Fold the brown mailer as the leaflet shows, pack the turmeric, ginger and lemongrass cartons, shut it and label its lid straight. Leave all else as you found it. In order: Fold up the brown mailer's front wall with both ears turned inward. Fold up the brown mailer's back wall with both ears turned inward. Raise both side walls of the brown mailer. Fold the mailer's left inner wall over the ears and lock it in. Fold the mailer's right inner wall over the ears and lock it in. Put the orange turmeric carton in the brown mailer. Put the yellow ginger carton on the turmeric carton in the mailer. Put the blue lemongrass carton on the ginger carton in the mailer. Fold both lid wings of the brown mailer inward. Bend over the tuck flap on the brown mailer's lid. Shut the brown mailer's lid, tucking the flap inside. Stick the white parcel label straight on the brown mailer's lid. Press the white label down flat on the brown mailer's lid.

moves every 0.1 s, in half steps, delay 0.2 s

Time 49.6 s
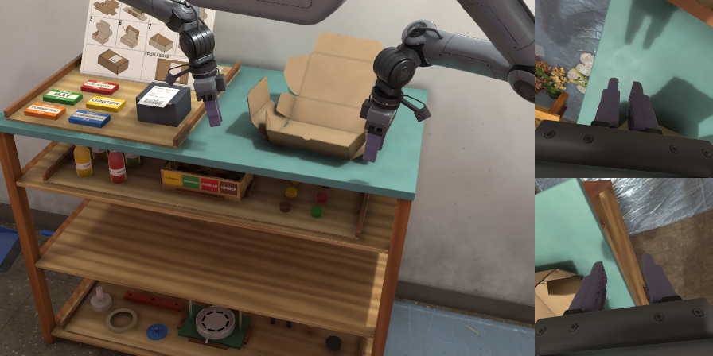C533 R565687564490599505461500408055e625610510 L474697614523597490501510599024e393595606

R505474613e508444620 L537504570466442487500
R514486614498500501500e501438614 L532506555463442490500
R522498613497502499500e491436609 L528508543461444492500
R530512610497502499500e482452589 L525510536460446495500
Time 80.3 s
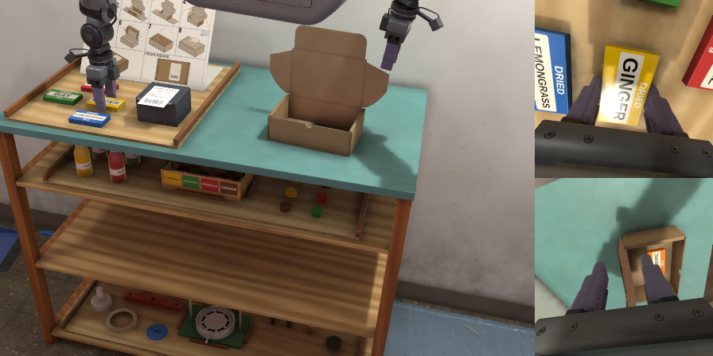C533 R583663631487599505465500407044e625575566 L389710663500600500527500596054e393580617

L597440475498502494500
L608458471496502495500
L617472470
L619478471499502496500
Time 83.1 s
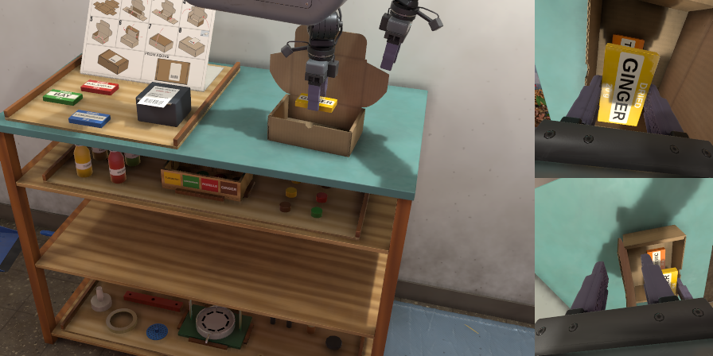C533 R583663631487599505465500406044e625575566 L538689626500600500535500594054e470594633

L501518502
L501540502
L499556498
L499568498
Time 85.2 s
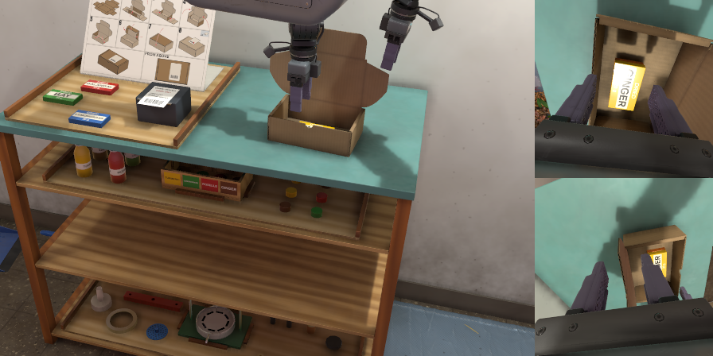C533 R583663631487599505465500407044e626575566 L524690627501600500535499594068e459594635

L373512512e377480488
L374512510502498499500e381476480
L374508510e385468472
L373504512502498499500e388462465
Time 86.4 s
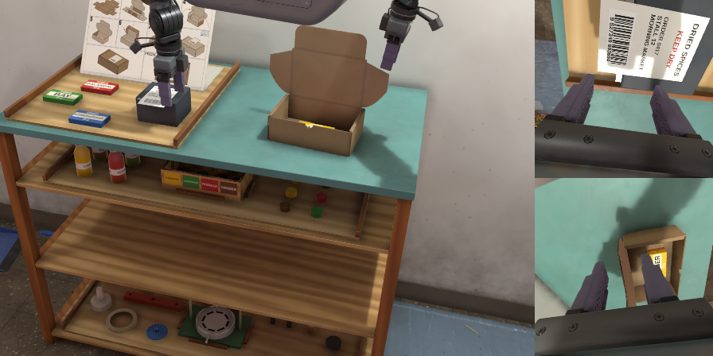C533 R583663631487599505465500407044e626575566 L439691635502600505530495595074e387571615

L373514512498498501500
L375520512498498501500
L377524511497498503500
L381524510495498504500
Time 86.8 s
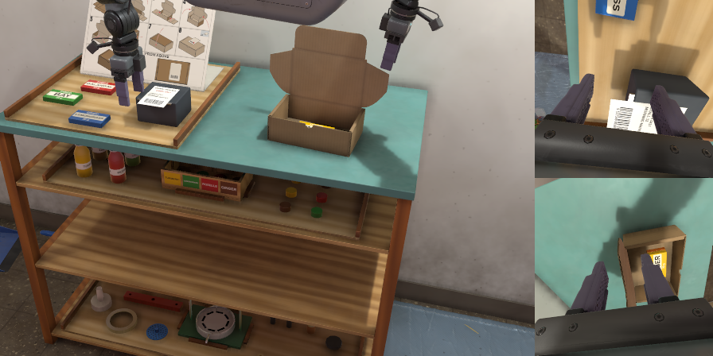C533 R583663631487599505465500407044e626575566 L410694638502600503529496596074e379563605

L397520508496498501500
L420516509498498501500
L459510504
L490502501
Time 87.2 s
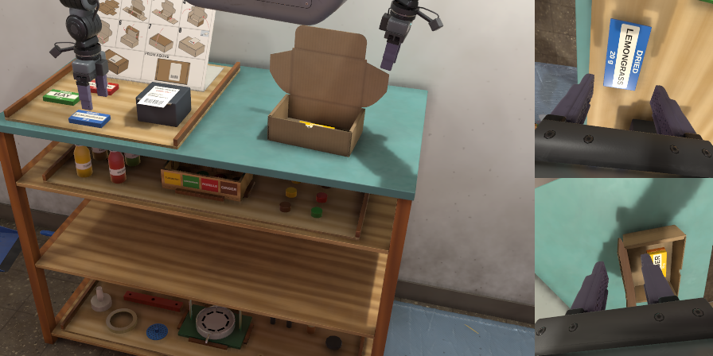C533 R583663631487599505465500407044e626575566 L386699640500600500527500596074e378563603

hold
hold
L500526500498500501497
L500554500e524538528
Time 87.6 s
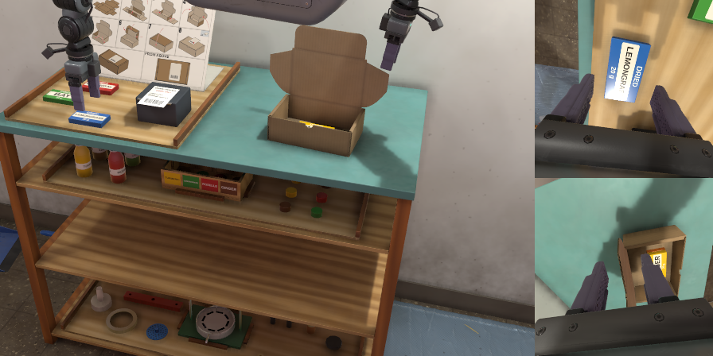C533 R583663631487599505465500407044e626575566 L383699640500600500527500596074e378564604

L502562499
L499554503
L497534499
L500512500502500499497
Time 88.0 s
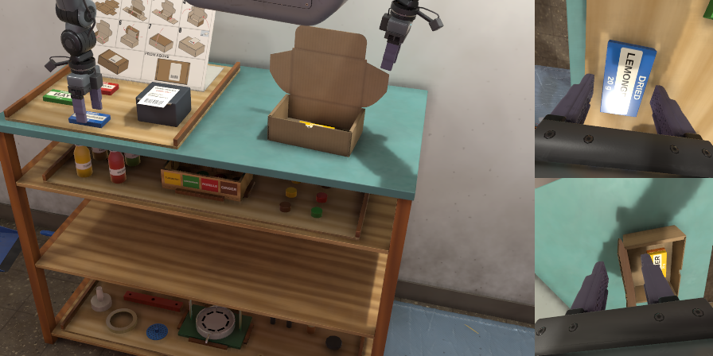C533 R583663631487599505465500407044e626575566 L383710640500600499527501596071e382571608

hold
L499498498501500502497
hold
L500500500500500500497
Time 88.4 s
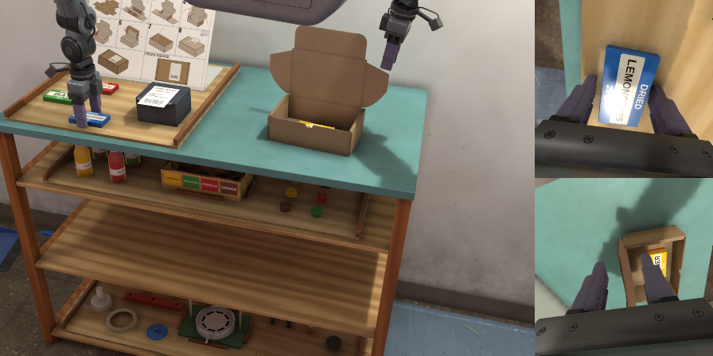C533 R583663631487599505465500406044e626575566 L382713640500600500527500596065e384574609

hold
L500500500500500500497
hold
L500500500500500500497
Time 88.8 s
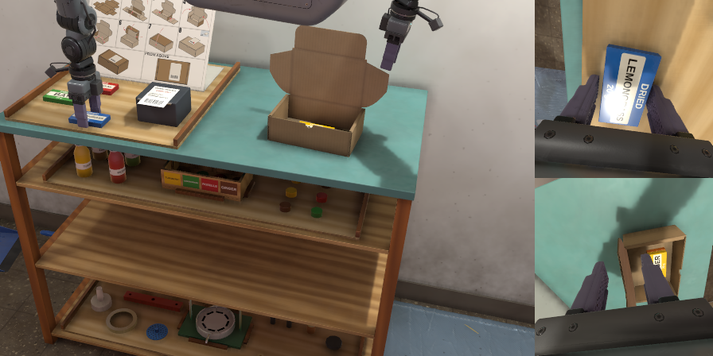C533 R583663631487599505465500407044e626575566 L382713640500600500527500596059e384574609

hold
L500500500500500500497
hold
L500500500500500500497
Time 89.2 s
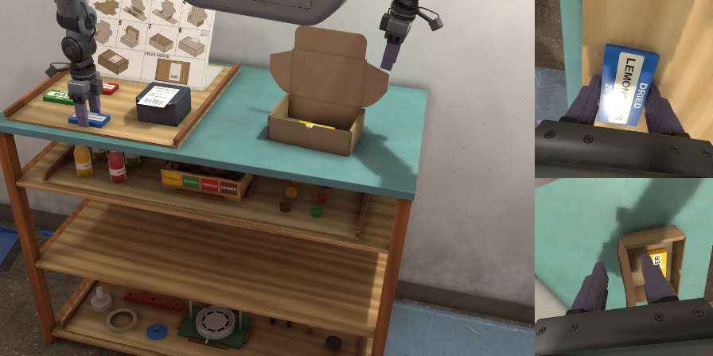C533 R583663631487599505465500407044e626575566 L382713640500600500527500596054e384574609

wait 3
L500468500
L506434500
L534418499499500498500
L574424493
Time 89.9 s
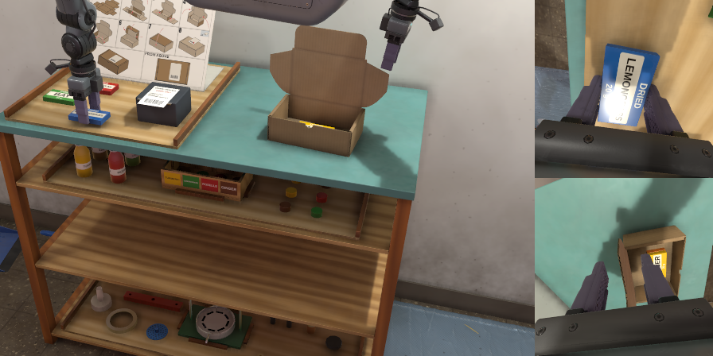C533 R583663631487599505464500407044e626575566 L383708640500600500527500596054e382572608

L602442490501500496500
L616460487501502496500
L623472487499502496500
L625478488499500496500
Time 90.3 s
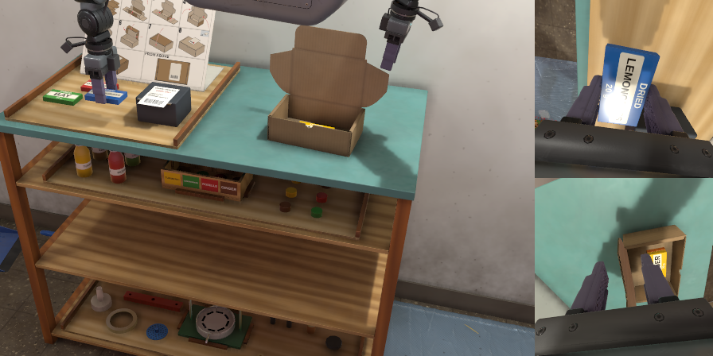C533 R583663631487599505465500407044e626575566 L400693638502600500527499596054e377561603

L625484488501502497500
L625488488
L625492488e543534551
L626496490500502500500e557538561
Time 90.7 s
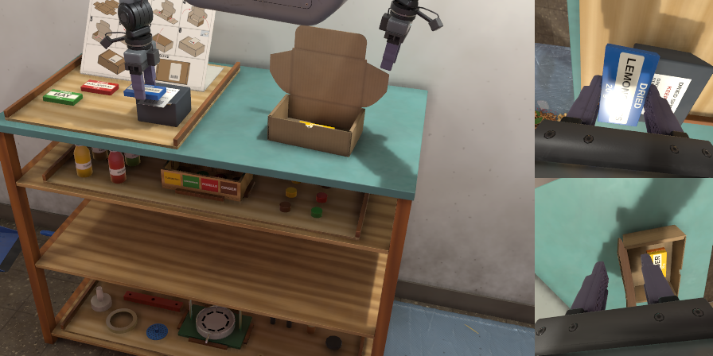C533 R583663631487599505465500406044e626575566 L427689636504600501529498596054e380564607

L624498491
L623502487499502503500
L623504489499502503500
L624506491499502503500
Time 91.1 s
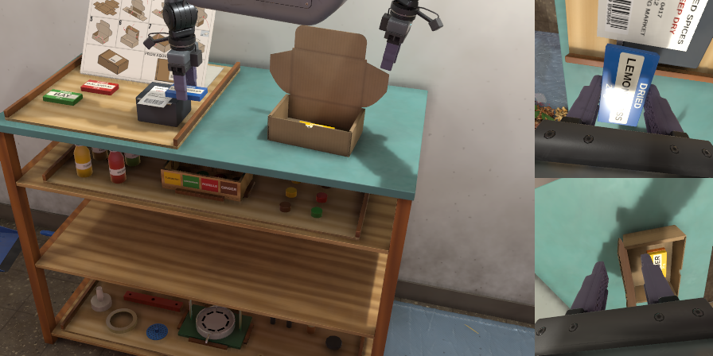C533 R583663631487599505465500407044e625575566 L455688633503600501530498595054e391573619

L621506490499502504500
L624504491501504504500e617538544
L626504490e621532536
L623502489501502502500e620530524
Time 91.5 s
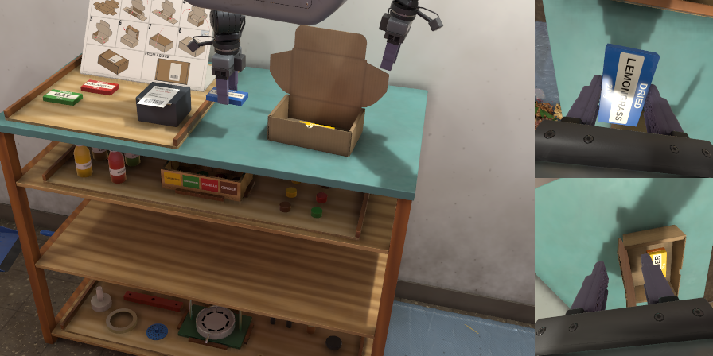C533 R583663631487599505465500406044e625575566 L483689631501600500531499595054e413584631

L623502487e621526513
L625500488498502501500e620520505
L623498489e620516497
L621498488499502498500e615510490
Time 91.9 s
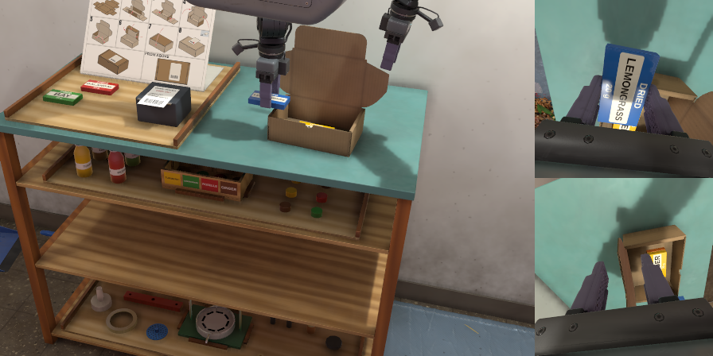C533 R583663631487599505465500407044e625575566 L510690628499600501533500594054e440591637

L602498490
L576498493500502500500
L541498496
hold
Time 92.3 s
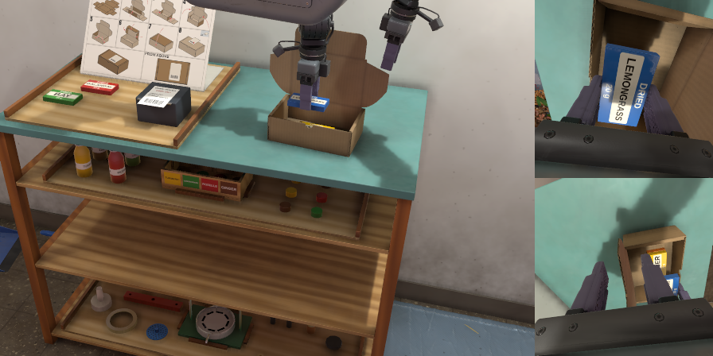C533 R583663631487599505465500407044e625575566 L535689626500600500534500594054e465593635

L498500501
hold
L500504500
L500526500
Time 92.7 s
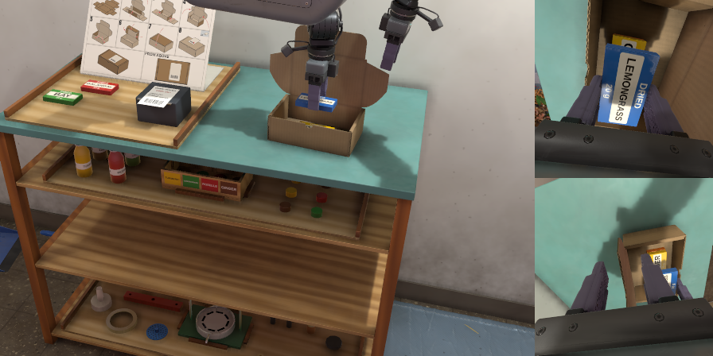C533 R583663631487599505465500406044e625575566 L538689626500600500535500594054e471593633

L500552500
L499576498
L498582501500500500514
L498554501
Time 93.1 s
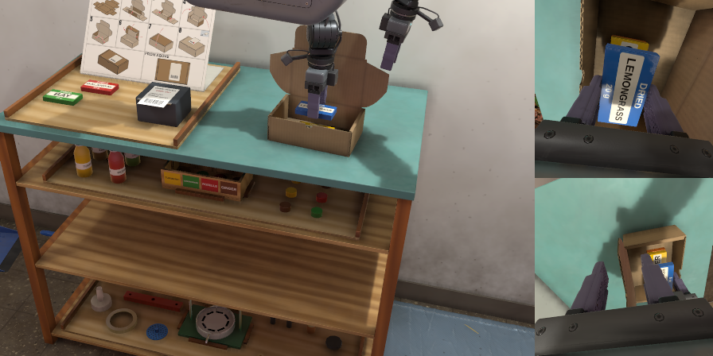C533 R583663631487599505465500407044e625575566 L538697626499600500535501594054e472596632

L500516500501500497500
hold
hold
hold
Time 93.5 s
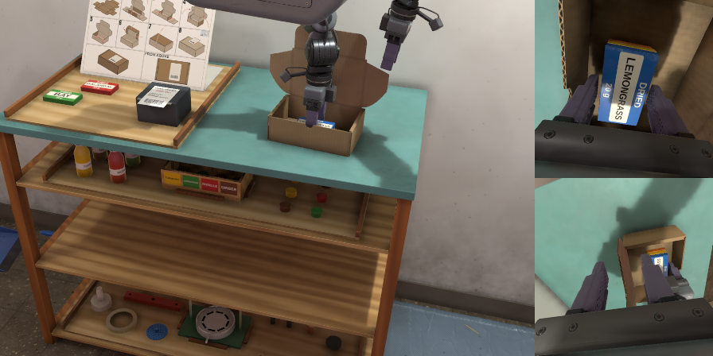C533 R583663631487599505465500407044e625575566 L538707626500600500535500594068e474601628

hold
hold
R500500506 L500470500
R502500512 L500438500500500500476
R499498511500498500500 L492412507e476460534
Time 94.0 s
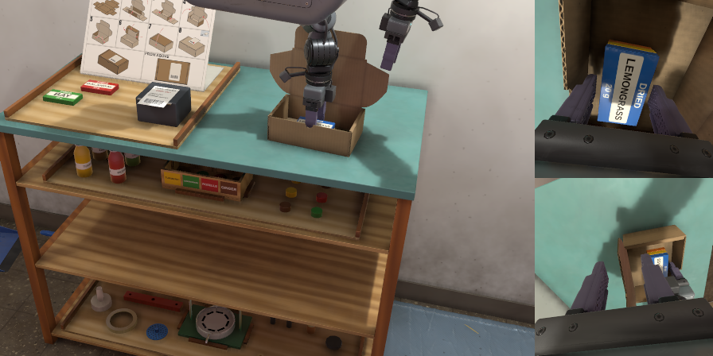C533 R583663631487599505465500407044e625575566 L538706626500600500535500594068e473601628

L477400508502502499500
L453410518508504497500e439446542
R500500500 L430428529509502495500e420440543
L423434541510498492500e407446532
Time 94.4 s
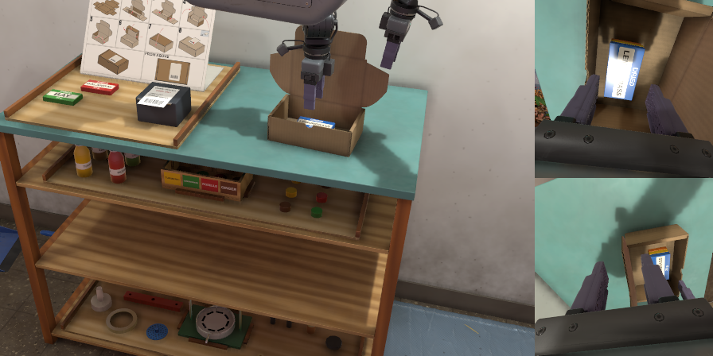C533 R583662633487599505465500406044e624575568 L535686627502600502536498593054e467593635

L430434550510494492500e405454520
L440436559507492491500e409456512
L445442568503492490500
L455456579491496493500
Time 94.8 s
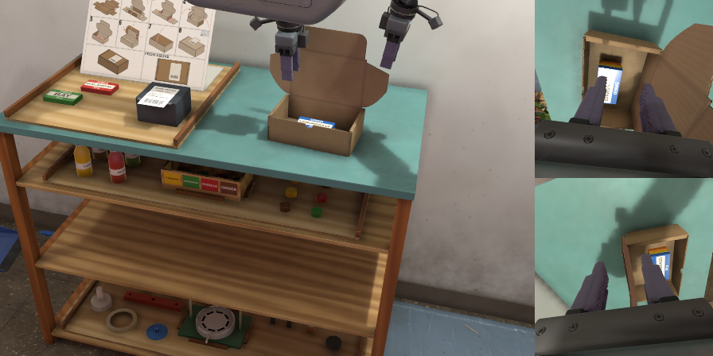C533 R583662633487599505465500406044e624575568 L519671637507599510533488594044e448581642

L466474586482504496500
L481488579480508496500
L489498561480508498500
L495502534
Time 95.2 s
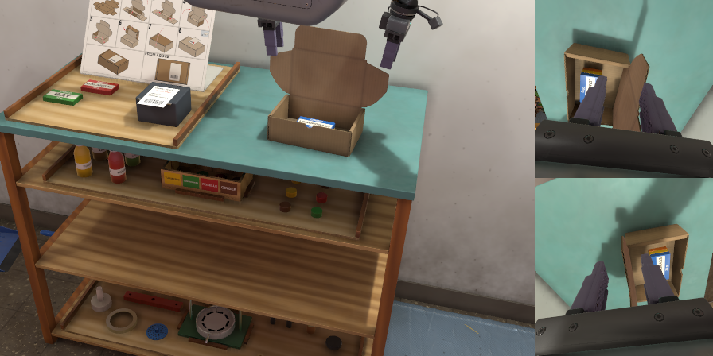C533 R583662633487599505465500406044e625575568 L510662655512599502532494595044e432573642

L499500511497502499500
hold
hold
R498522501500500500482 L504522499501500502482
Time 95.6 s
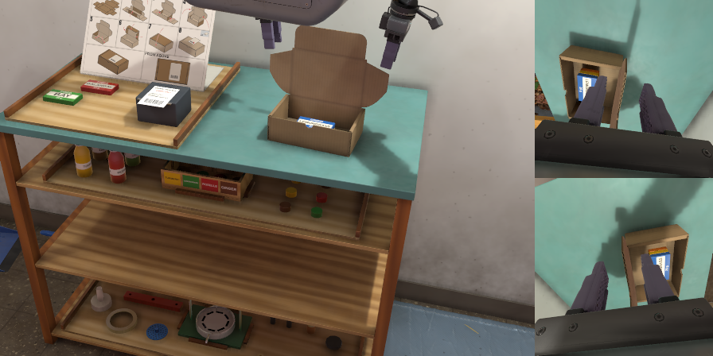C533 R583662633487599505465500406044e625575568 L509662661513599494535501594044e434572643

R494544502 L506544498501502502500
R494550500e486518507 L506552498500504500500
R495544504e486516507 L506546500
R496526501500500500465e492510503 L506526500500500500468
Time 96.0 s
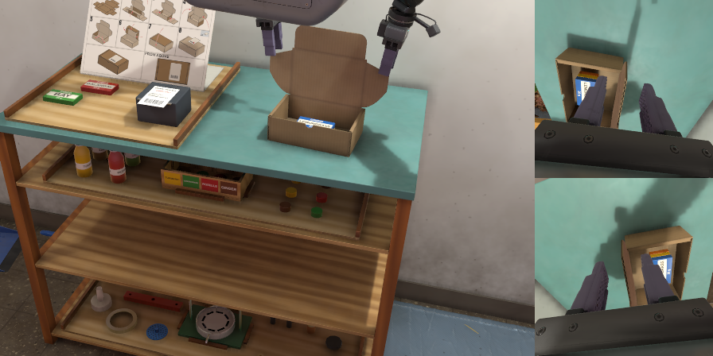C533 R582669633487599504465500406042e623578568 L510669660512599494536501593039e435575643

R499510498 L500508500500500500500
hold
hold
L500500500
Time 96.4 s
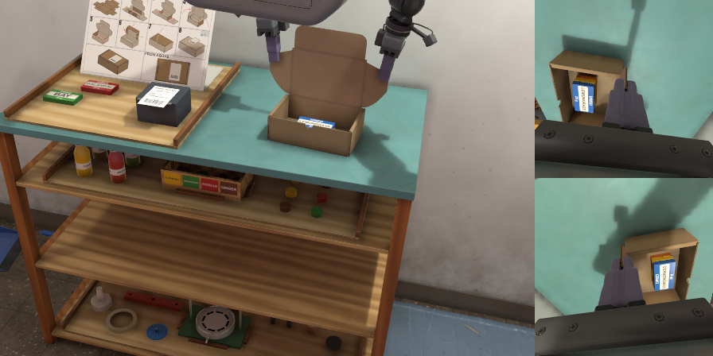C533 R581674633487599504465499406002e621580569 L510674661513599494537501593002e438578642

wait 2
R497500491500524500500 L496500489500476500500
R490500482500550500500 L494500477500448500500
R483500474500566500500 L495500468500432500500e475514490
R478500474500576500500 L501500466500422500500e482512491
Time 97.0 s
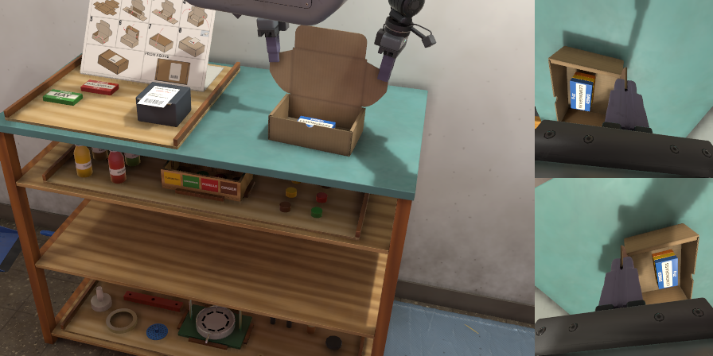C533 R581673632488599506453500412002e622580568 L510673659513599496524500597002e436578642

R473500478500582500500 L507500466500416500500
R468500481500586500500 L511500464498416501500
R466500487498584501500e482522504 L516500467498418501500
R465500491501580502500e481504519 L520500472500418500500
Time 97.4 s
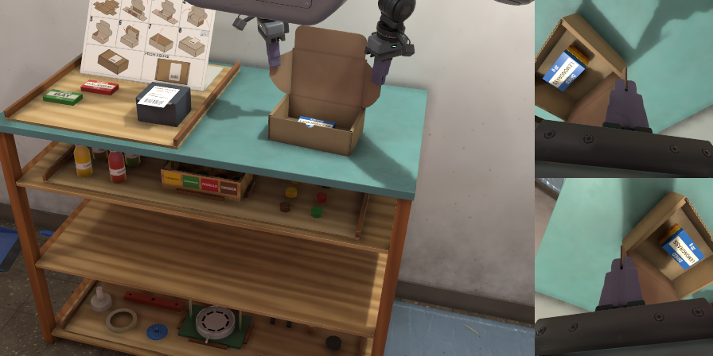C533 R576673627494599512412500453002e624586563 L510673651513599505465500594002e432582639

R465502495504576501500 L523502475504422499500
R466504495508572499500 L522506473507428495500
R468508492515560499500 L517508475512442492500
R475512490522544497500 L510512475517458488500
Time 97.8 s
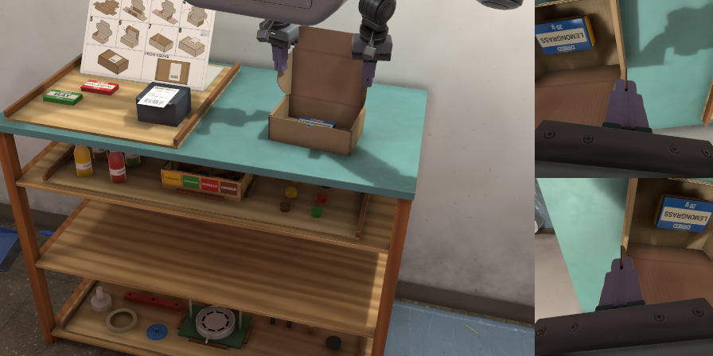C533 R568674625503599516401501512002e619589565 L515674645508599514417499556002e437588638

R481520481532524493500 L503520473528474484500e486524484
R485526476538510489500 L496526470536490483500e472522480
R487526475538502487500 L492526471535498486500e467514484
R488524479532498489500 L494524477532502489500e482494502
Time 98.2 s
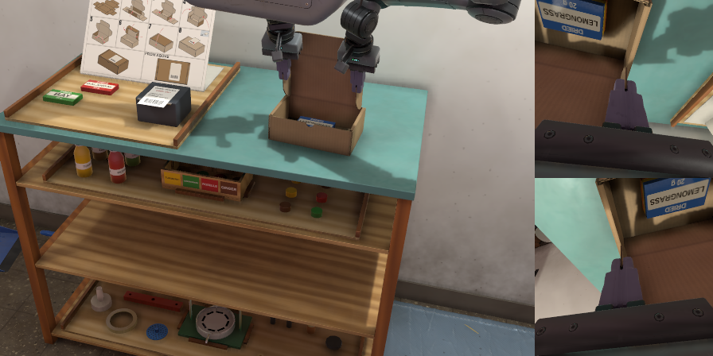C533 R563677622513593534408499539002e617596563 L517677640512593534405501531002e438593635

R492524482530496488500 L495524480530504490500e509468520
R492524484528496488500e500460538 L495524480528504490500e543456532
R491524486528496488500e475456564 L494526483528504490500e584456534
R495522487525494487524e457462572 L494522489527504493500e602464526
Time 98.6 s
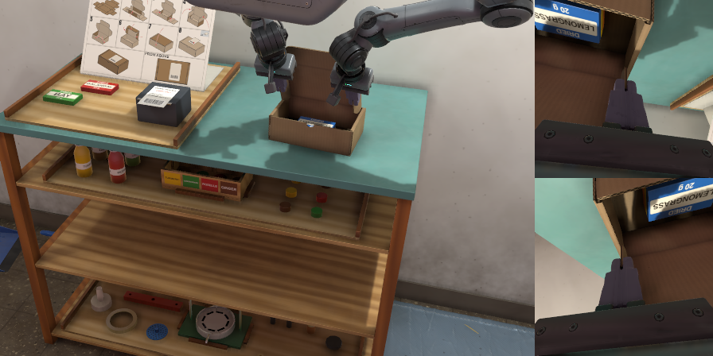C533 R562682617522580556408498539002e621595558 L515683635520580556405502532002e435592635

R500512494514496491500 L497512497516504497500e569482510
R503504501503498497500
hold
hold
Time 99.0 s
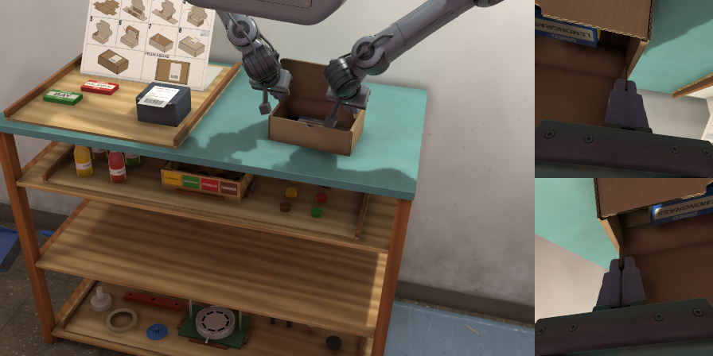C533 R561686615526569567407499537013e614588571 L514686633525569567406501533002e453585640

hold
R499498498
R497488492496500501500
R497476484491500505518
R502462474487500511500
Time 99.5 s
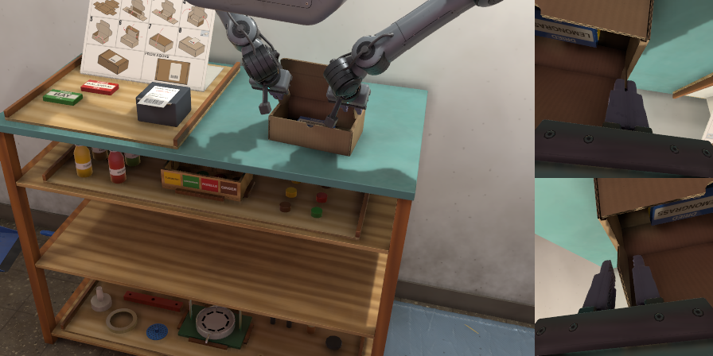C533 R561686615526570567407499537026e615588571 L514686633525570567406501534002e452585640

R508450468482498515500e563518406
R514450466481500519500
R531464474479502526500
R546478480476502534500
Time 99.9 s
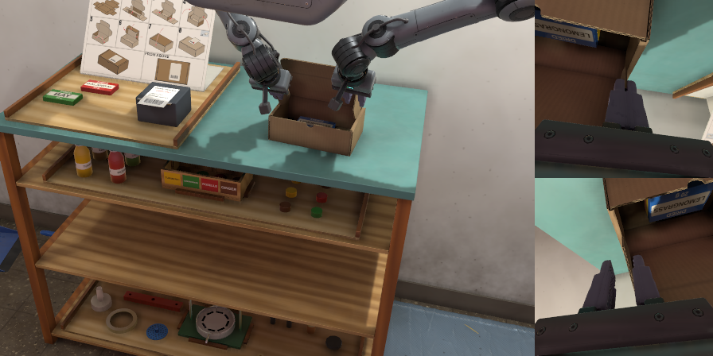C533 R561676609518579558407495537026e626591556 L514686633525570567406501533002e452585640

R554482484478496533500
R546480486495476529500
R535480492516456522500
R518482498532448508500
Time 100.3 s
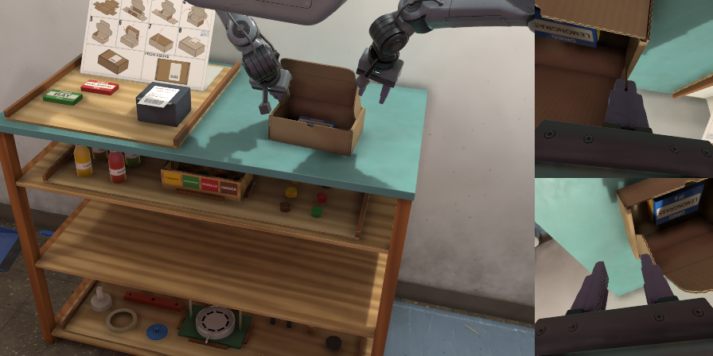C533 R571671604497589545409478536044e636591534 L514686633525570567406501534002e452585640

R500484506544448498500
R493488509548452492500
R493488509549454489500
R490490508549454487500
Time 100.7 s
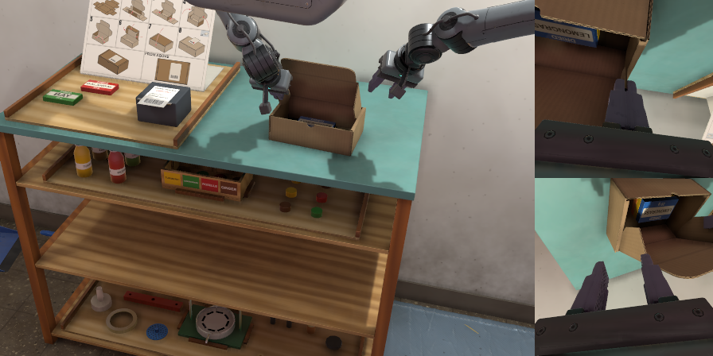C533 R574667604473576559405471493044e643582514 L514686633525570567406501534002e452585640

R488492508549454487500
R486492507549454487500
R484492510550454487500
R484492508549454487500
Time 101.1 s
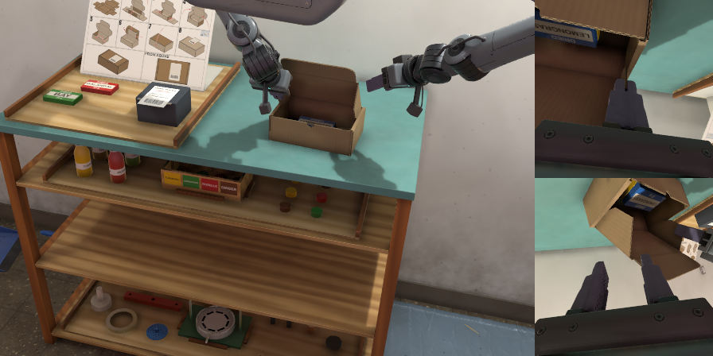C533 R572665606455555571413490452044e643583508 L514686633525570567406501534002e452585640

R484492508549454487500
R484492510549456487500
R484492508549456487500e495512540
R484490508549454487500e494508549
